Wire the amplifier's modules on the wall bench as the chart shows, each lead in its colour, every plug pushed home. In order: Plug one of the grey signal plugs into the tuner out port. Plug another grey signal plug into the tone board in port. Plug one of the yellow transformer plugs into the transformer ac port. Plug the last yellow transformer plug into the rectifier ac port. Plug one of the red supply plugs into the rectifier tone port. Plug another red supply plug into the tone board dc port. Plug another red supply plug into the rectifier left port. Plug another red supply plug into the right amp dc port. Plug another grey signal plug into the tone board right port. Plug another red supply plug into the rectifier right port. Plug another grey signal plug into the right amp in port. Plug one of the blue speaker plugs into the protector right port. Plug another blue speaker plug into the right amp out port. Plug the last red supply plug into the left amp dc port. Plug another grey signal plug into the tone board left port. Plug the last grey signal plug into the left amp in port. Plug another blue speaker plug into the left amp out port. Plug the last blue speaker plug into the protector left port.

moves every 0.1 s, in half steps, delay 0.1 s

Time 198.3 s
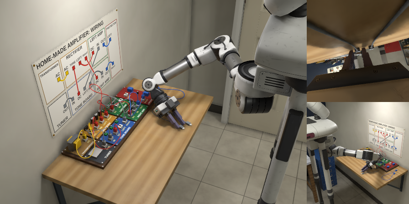C537 R525739522558558442571499570025e570662558

R500500500
hold
hold
hold
R500488500504500503500e504482500
R497476499508502507500e509466500
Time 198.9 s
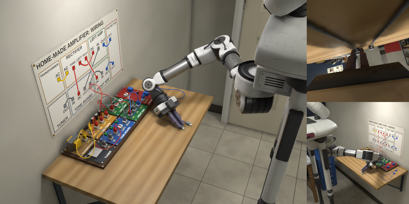C537 R525739522558558442571499570013e570662558

R487456500517502517500
R473442499525506526500
R456440496535510532500
R440448490539514537500
R431456488542518538500e514420482
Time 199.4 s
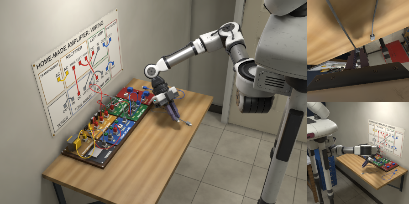C537 R519727522541579455575499566013e576648557

R428462487543524535500e510440484
R431466484543528531500e511478495
R432466483542532529500e501492497
R435464484543536526500e483490497
R435462484543538522500e460490494
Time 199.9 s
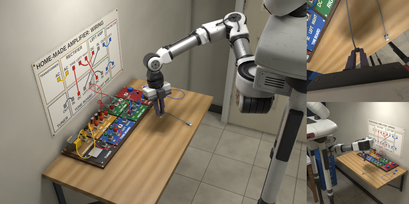C537 R500717518508599485589499546013e578636554

R432460487543540517500e438500496
R431458490542542514500e417500488
R426454493540544510500e400498480
R423452496540546506500e388480464
R419456501538550502500
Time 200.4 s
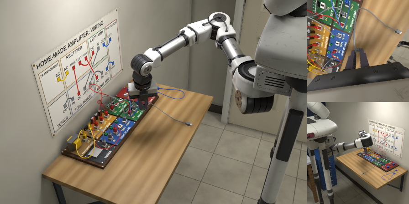C537 R482706515498598522599500511013e561635552

R416464504538550500500
R415492507534548497500
R420524509531546495500
R438568509525538493500e397538440
R460596508519528493500e419544450
